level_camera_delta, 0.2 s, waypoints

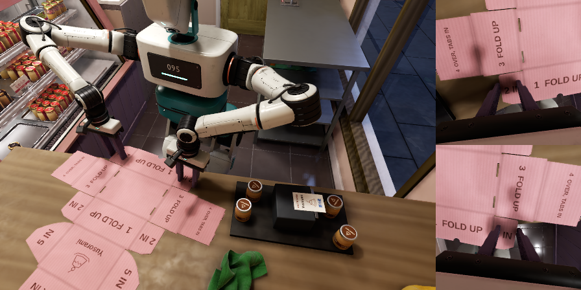R -375 752 657, 9 100 -4, -91 10 40, 45. L -98 751 535, -9 100 4, -91 -10 40, 44. Base. Camera 767, 1 73 69, 100 -1 0

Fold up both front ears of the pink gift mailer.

R502496500500500500499 L496496502501500502499 B500500500
